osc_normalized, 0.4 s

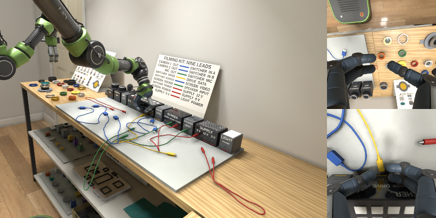R 636 -101 34, -4 0 -100, -10 100 0, 19, tips 0 -19 129, 12 17 129, -12 19 131. L 371 370 230, 0 0 -100, 18 98 0, 20, tips 0 19 130, 12 -18 131, -12 -18 131. Base. Camera -92 -966 447, 67 66 -33, 72 -69 7

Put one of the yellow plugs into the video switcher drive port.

[-0.019, 0.003, 0.001, 0.000, 0.000, 0.000, 0.67, 0.000, 0.000, 0.000, 0.000, 0.000, 0.000, 0.000, 0.000, 0.000, 0.000, 0.000, 0.000, 0.000, 0.000, 0.000, 0.67, 0.000, 0.000, 0.000, 0.000, 0.000, 0.000, 0.000, 0.000, 0.000, 0.000, 0.000, 0.000]
